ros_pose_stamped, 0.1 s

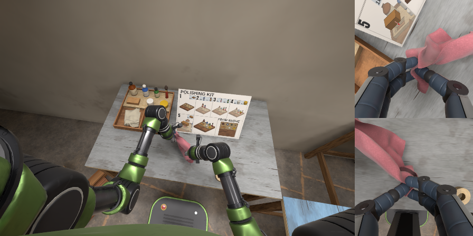R 394 -40 160, 29 0 -96, 14 -99 4, 0, tips 0 -15 143, 12 -4 143, -12 -5 144. L 494 100 155, 36 -17 -92, -87 -41 -26, 0, tips 0 10 144, 12 -2 146, -12 -1 146. Base. Camera 100 11 977, 52 8 -85, 16 -99 0
right_pose: {position: {x: 0.3940, y: -0.0397, z: 0.1598}, orientation: {x: 0.986, y: 0.074, z: 0.149, w: 0.010}}
right_gripper: {position: 0.0000}
right_thumb: {thumb_x: 0.0000, thumb_y: -0.0154, thumb_z: 0.1428}
right_index: {index_x: 0.0115, index_y: -0.0042, index_z: 0.1428}
right_middle: {middle_x: -0.0115, middle_y: -0.0046, middle_z: 0.1440}
left_pose: {position: {x: 0.4941, y: 0.1005, z: 0.1553}, orientation: {x: -0.816, y: 0.540, z: -0.202, w: 0.029}}
left_gripper: {position: 0.0000}
left_thumb: {thumb_x: 0.0000, thumb_y: 0.0097, thumb_z: 0.1444}
left_index: {index_x: 0.0115, index_y: -0.0019, index_z: 0.1456}
left_middle: {middle_x: -0.0115, middle_y: -0.0014, middle_z: 0.1464}
base: {forward: 0.0000, left: 0.0000, turn_left: 0.000}

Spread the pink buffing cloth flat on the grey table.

right_pose: {position: {x: 0.4358, y: -0.0592, z: 0.1893}, orientation: {x: 0.963, y: 0.185, z: 0.198, w: 0.013}}
right_thumb: {thumb_x: 0.0000, thumb_y: 0.0110, thumb_z: 0.1283}
right_index: {index_x: 0.0115, index_y: -0.0212, index_z: 0.1314}
right_middle: {middle_x: -0.0115, middle_y: -0.0244, middle_z: 0.1303}
left_pose: {position: {x: 0.5109, y: 0.0976, z: 0.1867}, orientation: {x: -0.857, y: 0.466, z: -0.220, w: -0.003}}
left_thumb: {thumb_x: 0.0000, thumb_y: -0.0215, thumb_z: 0.1239}
left_index: {index_x: 0.0115, index_y: 0.0217, index_z: 0.1311}
left_middle: {middle_x: -0.0115, middle_y: 0.0250, middle_z: 0.1297}
base: {forward: -0.0001, left: -0.0002, turn_left: 0.000}
